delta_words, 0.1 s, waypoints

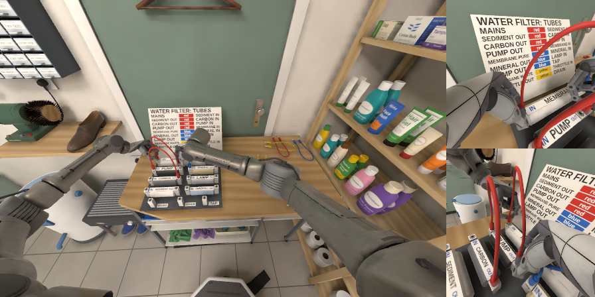R -228 588 509, -28 93 -25, -56 5 83, 1, tips 17 37 122, 19 61 124, 7 49 67, -11 47 60. L -366 594 567, 56 82 -9, -13 -1 -99, 1, tips 18 -38 122, 19 -62 123, 7 -48 68, -11 -47 60. Base. Head 3 43. Camera 1534, 0 69 73, 100 0 0

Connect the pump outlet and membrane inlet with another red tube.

R up 1 tipaway 0 close 1t503528486i506474483m500499501r500500500 L down 1 away 1 close 1t502474487i505525483m500500500r500501500 B500500500 E498500
